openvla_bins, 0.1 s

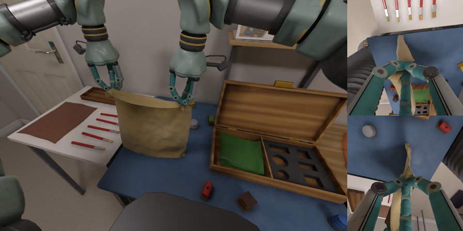R 28 -50 427, -10 74 67, -51 54 -67, 0, tips 0 -6 147, 7 7 147, -4 4 147. L -208 -96 477, 0 76 65, -14 -64 76, 0, tips 0 6 148, 6 -3 148, -10 -4 147. Base. Head 15 40. Camera 526, 0 -76 -65

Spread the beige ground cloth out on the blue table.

135 116 134 132 119 118 25 128 128 128 128 128 128 128 128 128 135 115 134 129 117 119 31 128 128 128 128 128 128 128 128 128 128 128 128 128 128
